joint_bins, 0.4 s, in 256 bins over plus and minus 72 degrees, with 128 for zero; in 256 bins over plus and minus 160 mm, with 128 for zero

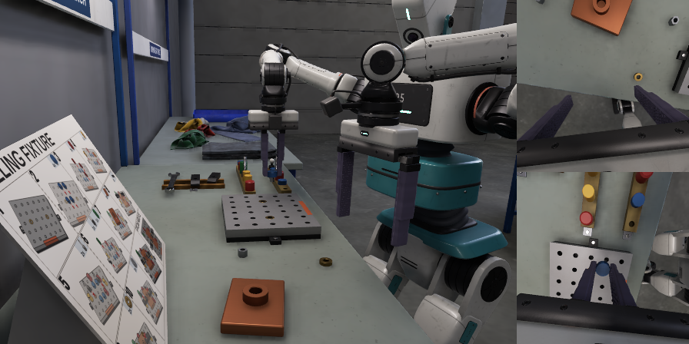R joints 121 45 -114 116 -71 80 -7, 394 -189 104, -1 -1 -100, -95 31 1, 27. L joints 128 49 -124 103 -67 82 -136, 451 271 128, 0 0 -100, 0 -100 0, 128. Torso joints 334. Base. Camera 895 758 372, -42 -87 -25, -90 43 2

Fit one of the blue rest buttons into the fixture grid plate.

117 100 132 93 131 127 121 0 128 128 128 128 128 128 128 255 129 128 128 128
